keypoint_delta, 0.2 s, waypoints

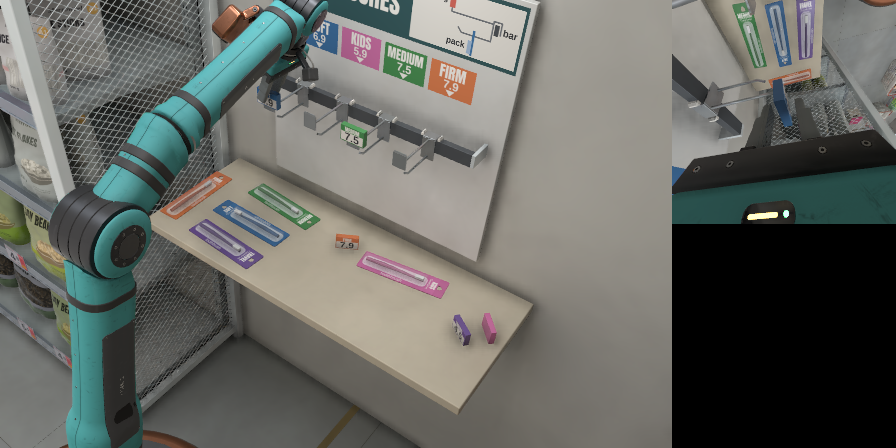R -113 716 1254, -30 93 22, -60 0 -80, 30. Camera 1111, 2 65 76, 100 -4 0

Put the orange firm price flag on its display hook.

R500496500500500500500501500
